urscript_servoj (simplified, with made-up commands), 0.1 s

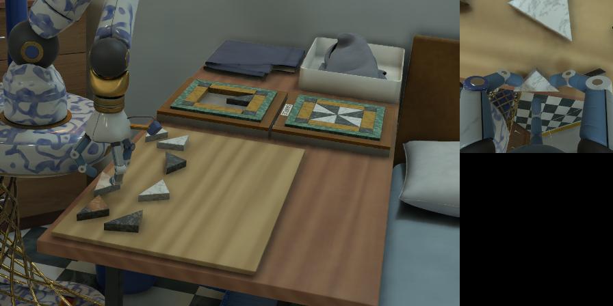R joints -23 34 -71 133 48 46 26, 315 -196 38, 0 1 -100, -32 -95 -1, 46, tips 0 -31 132, 27 16 133, -27 15 132. Torso joints 466. Base. Camera 831 -1498 723, -19 90 -40, 97 24 7
servoj([-0.3964, 0.5978, -1.2403, 2.3253, 0.8382, 0.8053, 0.4516])
rq_move(172)
set_thumb([0.000, -0.031, 0.132])
set_index([0.027, 0.016, 0.133])
set_middle([-0.027, 0.015, 0.132])
set_torso([0.466])
set_base([0.000, 0.000, 0.0000])

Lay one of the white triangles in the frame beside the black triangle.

servoj([-0.3848, 0.6000, -1.2279, 2.3305, 0.8477, 0.7953, 0.4407])
rq_move(173)
set_index([0.027, 0.016, 0.132])
set_base([0.000, 0.000, -0.0002])
